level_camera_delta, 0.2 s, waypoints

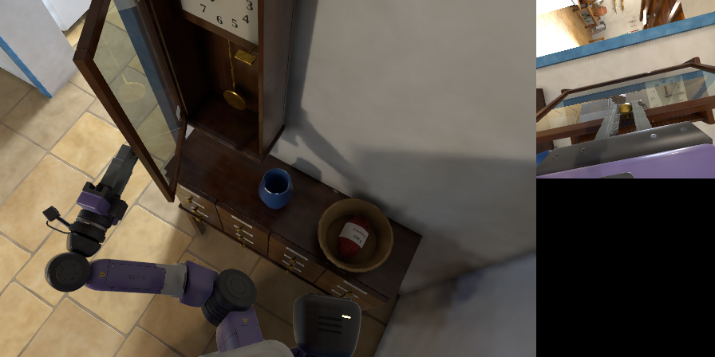R -289 771 369, 31 2 95, 0 -100 2, 27. Camera 2191, 1 92 38, 100 -2 0

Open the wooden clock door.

R459496510502500499473
